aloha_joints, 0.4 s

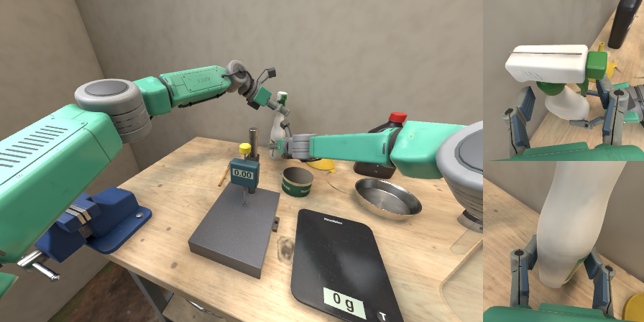R joints 105 -9 46 51 53 14 87, 794 91 956, 80 44 -41, 48 -88 -1, 57. L joints 107 18 78 46 136 45 -36, 792 101 1107, 52 -67 -53, -79 -61 0, 84. Torso joints 234. Base. Camera 132 30 1262, 81 28 -51, 32 -95 0
[1.862, 0.313, 1.368, 0.805, 2.369, 0.785, -0.632, 0.72, 1.836, -0.154, 0.798, 0.887, 0.928, 0.252, 1.525, 0.50, 0.234, 0.000, 0.000, 0.000]

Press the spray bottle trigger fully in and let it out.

[1.955, 0.484, 1.349, 1.023, 2.344, 0.792, -0.557, 0.72, 1.837, -0.156, 0.794, 0.888, 0.932, 0.253, 1.521, 0.84, 0.234, 0.000, 0.000, 0.000]
